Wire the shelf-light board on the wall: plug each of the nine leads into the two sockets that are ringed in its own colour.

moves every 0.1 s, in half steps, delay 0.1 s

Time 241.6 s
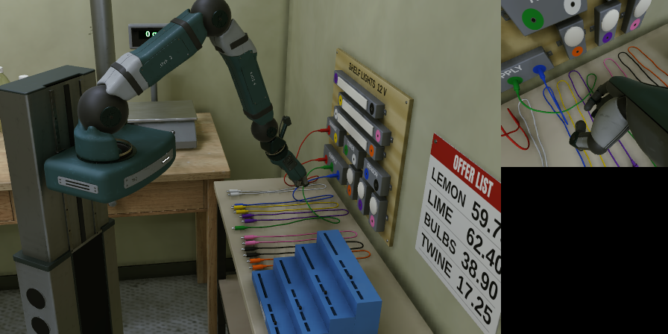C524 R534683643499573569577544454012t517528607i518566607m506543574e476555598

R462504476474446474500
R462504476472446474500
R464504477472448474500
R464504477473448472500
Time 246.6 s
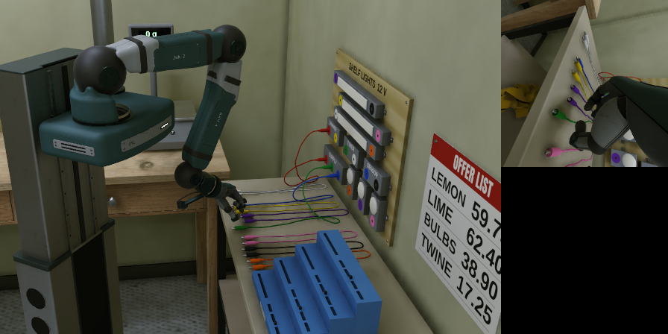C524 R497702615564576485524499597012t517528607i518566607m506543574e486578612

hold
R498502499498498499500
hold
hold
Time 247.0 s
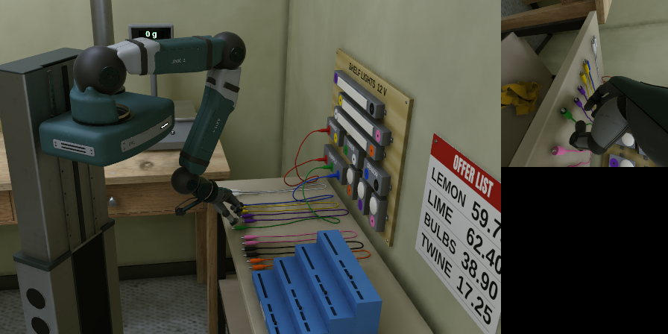C524 R496703614565574485522500598012t517528607i518566607m506543574e486579613

R498518499
R498536499
R498540499
R500530500
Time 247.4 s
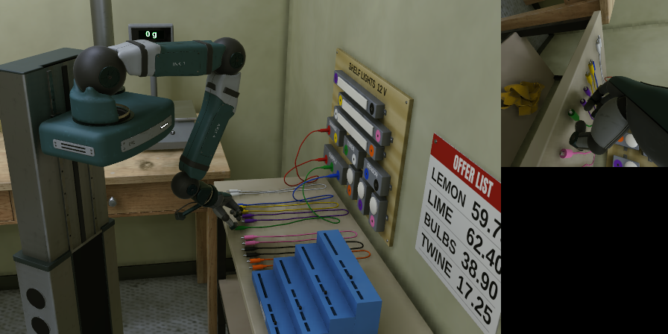C524 R496709614565574485522500598012t517528607i518566607m506543574e486585613

R503518499
R506510500500502500500
R510504502
R512500503500502500500
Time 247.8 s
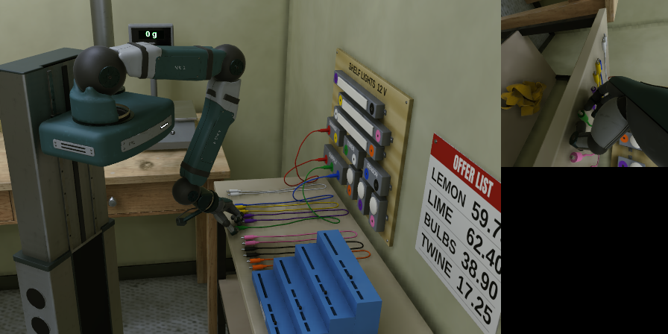C524 R497712614565574485522500597012t517528607i518566607m506543574e486587612

R508498501
hold
hold
hold
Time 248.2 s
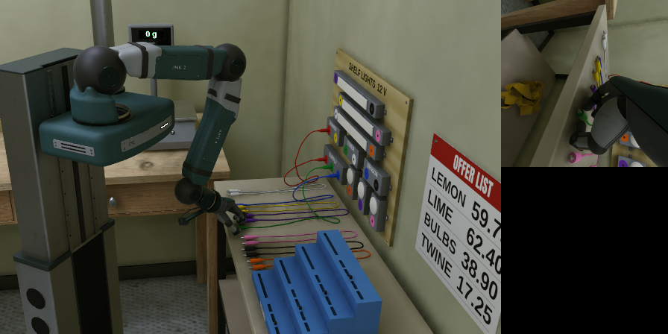C524 R498711615565574485523500597012t517528607i518566607m506543574e486587612

hold
Rt500501500i500499501
Rt500505500i500496501
Ri500495500
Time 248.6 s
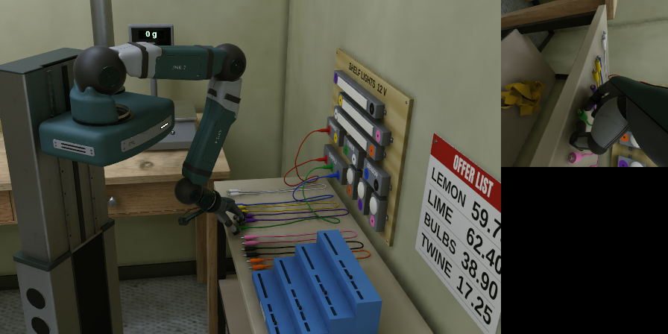C524 R498711615565574485523500597010t517529607i518565608m506543574e486587612

Ri500495500
Ri501495500
Rt500501500i500495500
Rt500497500i501495500
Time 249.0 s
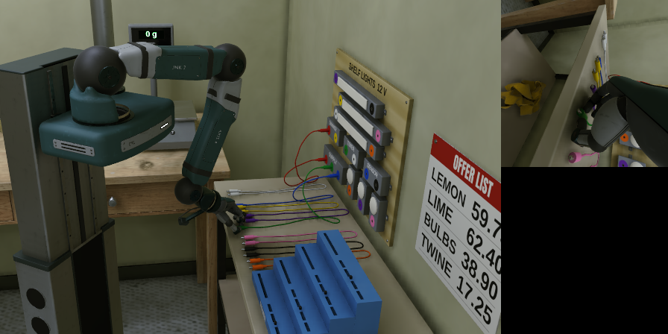C524 R498711615565574485523500597004t517533607i518559608m506543574e486587612

Rt500498499i500499499
Rt501502498i501497498m500500499
Rt501508497i501494496m500500497
Rt501510497i501492496
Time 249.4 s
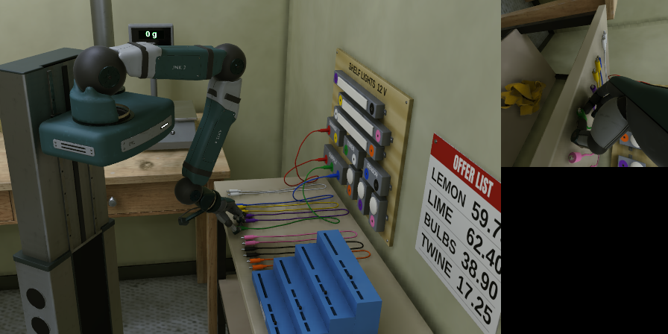C524 R498711615565574485523500597002t518533605i519557607m506543573e486587612

Rt500506498i501494497m500500497
Rt500507497i501493497m500500497
Rm500500497
Rt501508497i502491496m500500497
